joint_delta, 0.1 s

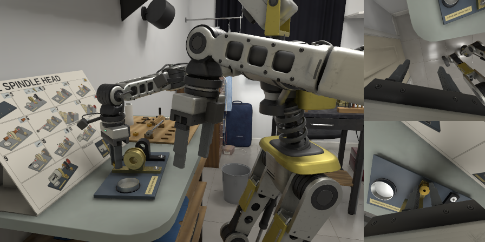R joints 79 -4 -84 46 -102 87 23, 542 29 902, 1 0 -100, 46 -89 0, 24. L joints 80 81 -67 128 -89 95 2, 354 320 1030, 15 0 -99, -68 -72 -10, 72. Torso joints 428. Base. Camera 427 793 1229, -11 -96 -26, -99 12 -2

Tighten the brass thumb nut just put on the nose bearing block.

R499503503507498508603492 L500501500502500500501500 B500500500
